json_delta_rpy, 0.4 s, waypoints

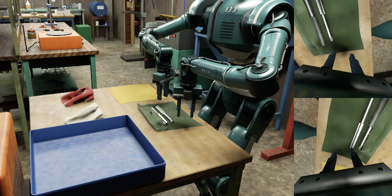R 328 -102 57, 0 -1 -100, 88 48 -1, 42. L 334 118 58, 2 0 -100, -88 48 -2, 42. Base. Camera 873 958 518, -37 -85 -37, -92 40 2

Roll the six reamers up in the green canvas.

{"right": {"position": {"x": -48.4, "y": -11.6, "z": -16.6}, "rotation": {"roll": 0.1, "pitch": 0.4, "yaw": 13.9}}, "left": {"position": {"x": -45.9, "y": -3.1, "z": -18.6}, "rotation": {"roll": 0.2, "pitch": 0.2, "yaw": -13.9}}, "base": {"forward": -0.2, "left": 0.1, "turn_left": 0.0}}
